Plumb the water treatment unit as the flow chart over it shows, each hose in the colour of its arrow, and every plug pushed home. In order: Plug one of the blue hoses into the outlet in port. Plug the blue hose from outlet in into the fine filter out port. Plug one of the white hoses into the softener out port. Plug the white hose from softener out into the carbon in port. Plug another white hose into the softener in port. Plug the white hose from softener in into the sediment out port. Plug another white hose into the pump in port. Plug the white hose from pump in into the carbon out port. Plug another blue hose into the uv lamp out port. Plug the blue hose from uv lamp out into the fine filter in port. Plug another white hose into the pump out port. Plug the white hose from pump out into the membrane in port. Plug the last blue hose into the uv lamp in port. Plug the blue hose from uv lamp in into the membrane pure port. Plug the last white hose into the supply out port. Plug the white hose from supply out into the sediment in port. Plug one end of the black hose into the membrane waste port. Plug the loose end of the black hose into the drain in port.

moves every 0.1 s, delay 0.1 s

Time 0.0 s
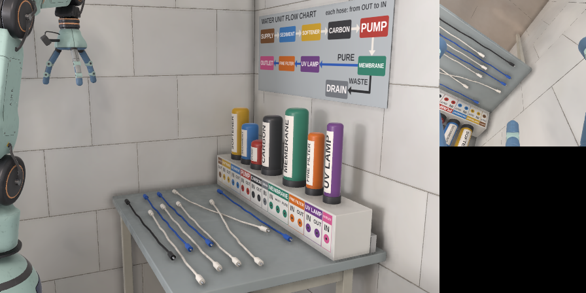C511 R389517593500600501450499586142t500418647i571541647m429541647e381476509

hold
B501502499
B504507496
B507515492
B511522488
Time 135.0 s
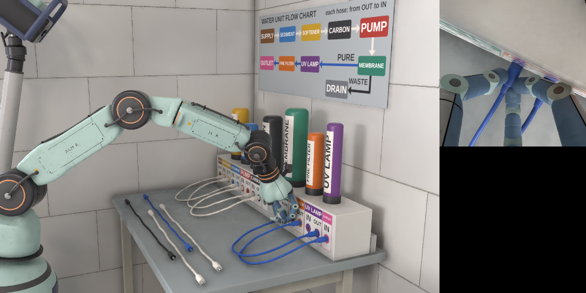C511 R549616565537589526537512408007t500486645i500508643m490506642e444535546

hold
R505502501t500531478i473477466m531482471
R501502500t500515490i489486485m516490488
R501502500t500492500i515502501m492504502
R500500499t500481501i527509503m480510504
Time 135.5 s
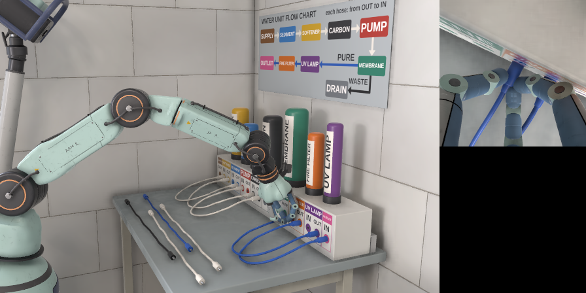C511 R549616565538589526537512408007t500485645i502509643m492506642e443534546

R494493498500500500500t500480502i526508504m479511505
R485483497500498500500i526511505m483509504
R469476501500491500500t500496501i522508503m493504501
R454474506500483499500i514504501m498501500
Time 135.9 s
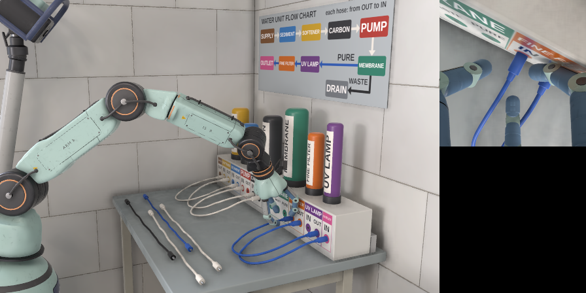C511 R544612564538588528539512409050t500465646i526517647m472517647e440529546

R447477514500479499500t500502500i502499500
R446483520500477499500i496497500
R447489525500476499500i494497500
R447493529500475499500
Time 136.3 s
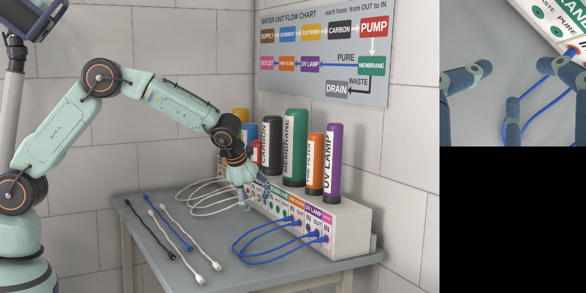C511 R521603571530588538565510425053t500467646i532518647m471517646e425514546

R448496531501475500500
R448497533501475500500
R448499534501476499500
R449500534501476499500
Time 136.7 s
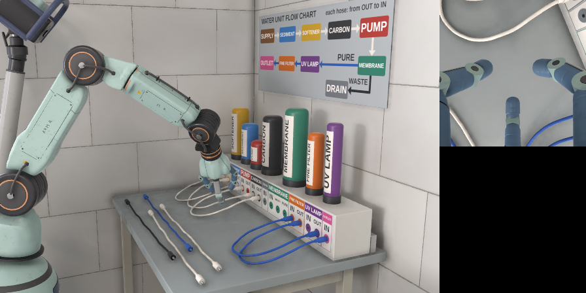C511 R498601584517587546588508453051t500467646i529516647m471517646e413507548

R450502534501476500500
R451504535502475500500
R451507536502475500500
R452510536502476500500
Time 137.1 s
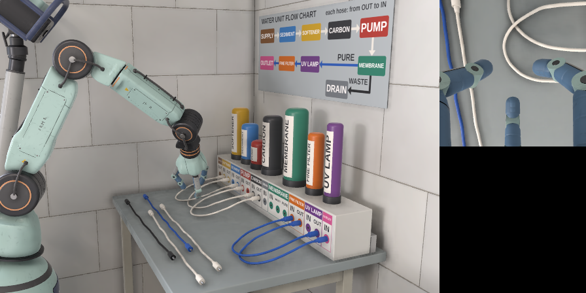C511 R476603599501586551599507487051t500467646i529516647m471517646e405503551

R454516535502476500500
R458521533502477500500
R471523525502482500500
R484522515501488500500
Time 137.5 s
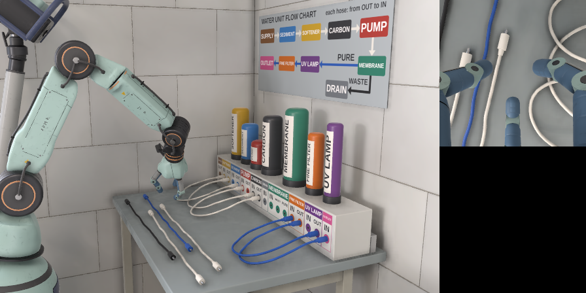C511 R457610613484585550598506521051t500467646i529516647m471517646e404503554

R494513507501494500500
R498504502
hold
R500500500500500500500
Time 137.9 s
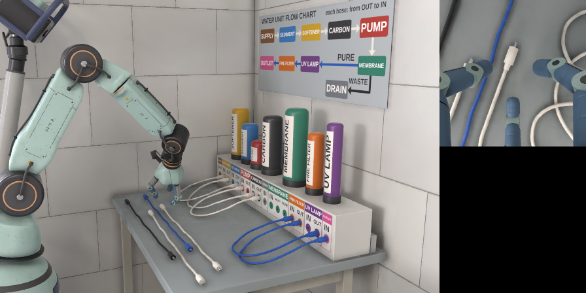C511 R454615616481585549596505528051t500467646i529516647m471517646e407505557

R500501501t500505500i495497500m504498500
R497504509500498500500
R494507518500497500500i495497500m504498500
R495513517500497500500t500505500i495497500m504498500
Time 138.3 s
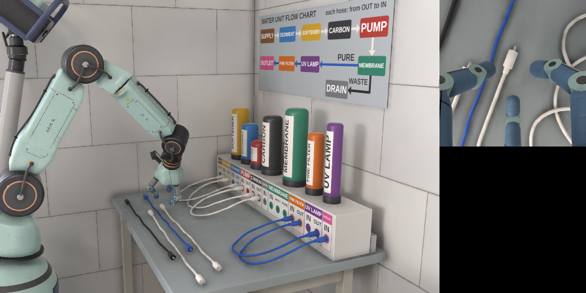C511 R453616618480585549595505530043t500471646i525514647m474515646e408505558

R497517510500497500500i495497500m504497500
R500516505t500505500i495497500m504497500
R502514502500499500500t500505500i495497500m504497500
R503511501t500505500i495497500m504498500
